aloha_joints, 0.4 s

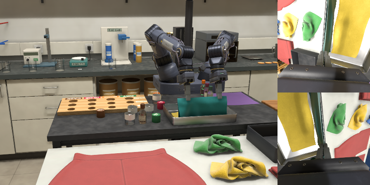R joints 9 53 25 59 -48 58 -68, 699 -221 127, 36 0 -93, 93 -1 36, 2. L joints -25 73 8 32 -37 68 -56, 700 -62 128, 36 -1 -93, -93 1 -36, 2. Torso joints 535. Base. Camera 2007 -649 550, -95 14 -28, 14 99 -1
[-0.435, 1.277, 0.136, 0.559, -0.639, 1.179, -0.973, 0.02, 0.164, 0.918, 0.433, 1.022, -0.840, 1.011, -1.195, 0.02, 0.535, 0.000, 0.000, 0.000]

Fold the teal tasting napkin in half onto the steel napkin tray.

[-0.454, 1.157, 0.087, 0.870, -0.689, 0.983, -0.824, 0.00, 0.193, 0.834, 0.404, 1.236, -0.879, 0.858, -1.094, 0.00, 0.535, 0.000, 0.000, 0.000]
